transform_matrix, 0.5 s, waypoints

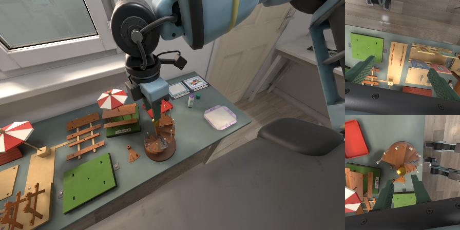R 419 -80 249, 0 0 -100, -98 -21 0, 38. L 324 389 291, 0 0 -100, 0 100 0, 110. Base. Head -26 51. Camera 184 -33 521, 56 -27 -78, -43 -90 0
right matrix: 0.214 -0.977 -0.001 0.419 -0.977 -0.214 0.001 -0.080 -0.001 0.001 -1.000 0.249; gripper: 0.038
left matrix: -1.000 -0.001 0.004 0.324 -0.001 1.000 0.000 0.389 -0.004 0.000 -1.000 0.291; gripper: 0.110
base: 0.000 0.000 0.000
head: -0.447 0.896

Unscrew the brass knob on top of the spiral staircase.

right matrix: 0.145 -0.989 -0.001 0.420 -0.989 -0.145 0.001 -0.083 -0.002 0.000 -1.000 0.240
left matrix: -1.000 -0.001 0.004 0.324 -0.001 1.000 0.000 0.389 -0.004 0.000 -1.000 0.290
